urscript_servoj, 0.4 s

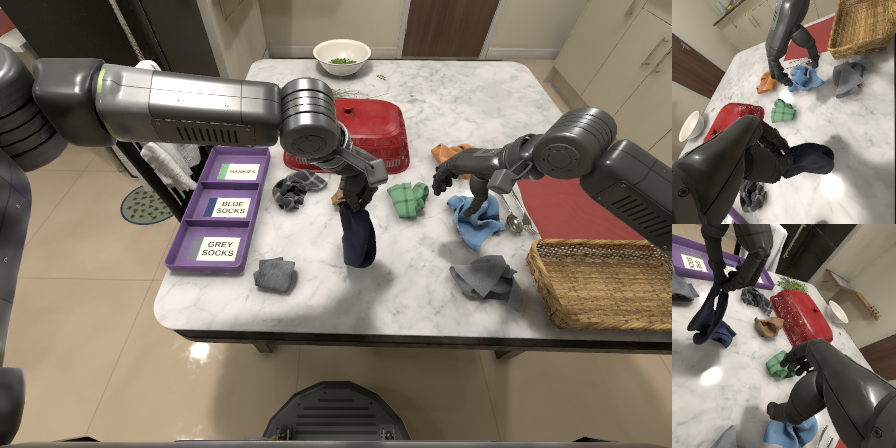R joints 52 60 -48 114 69 -67 11, 464 -232 207, 0 0 -100, 82 57 0, 57, tips 15 11 124, 21 82 125, 4 83 125, -13 83 122, -27 85 109. L joints 101 22 -103 105 77 -55 43, 432 -38 229, -9 8 -99, -68 73 12, 0, tips 17 -46 122, 20 -60 126, 3 -57 125, -13 -51 122, -28 -54 109. Torso joints 321. Base. Head 0 52. Camera 78 -2 644, 60 0 -80, 0 -100 0
servoj([0.9107, 1.0445, -0.8448, 1.9821, 1.1966, -1.1614, 0.1869]) # right
rq_move(105) # right
set_thumb([0.015, 0.011, 0.124]) # right
set_index([0.021, 0.082, 0.125]) # right
set_middle([0.004, 0.083, 0.125]) # right
set_ring([-0.013, 0.083, 0.122]) # right
set_little([-0.027, 0.085, 0.109]) # right
servoj([1.7636, 0.3760, -1.7897, 1.8266, 1.3396, -0.9605, 0.7458]) # left
rq_move(255) # left
set_thumb([0.017, -0.046, 0.122]) # left
set_index([0.020, -0.060, 0.126]) # left
set_middle([0.003, -0.057, 0.125]) # left
set_ring([-0.013, -0.051, 0.122]) # left
set_little([-0.028, -0.054, 0.109]) # left
set_torso([0.321])
set_base([0.000, 0.000, 0.0000])
set_head([0.0008, 0.9063])

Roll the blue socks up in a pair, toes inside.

rq_move(106) # right
set_ring([-0.012, 0.083, 0.122]) # right
set_little([-0.028, 0.084, 0.109]) # right
servoj([1.7896, 0.3769, -1.7543, 1.7719, 1.3711, -0.9757, 0.7149]) # left
set_thumb([0.019, -0.069, 0.109]) # left
set_index([0.020, -0.040, 0.118]) # left
set_middle([0.004, -0.048, 0.121]) # left
set_ring([-0.013, -0.052, 0.122]) # left
set_base([0.000, 0.000, 0.0001])
set_head([-0.0015, 0.9043])
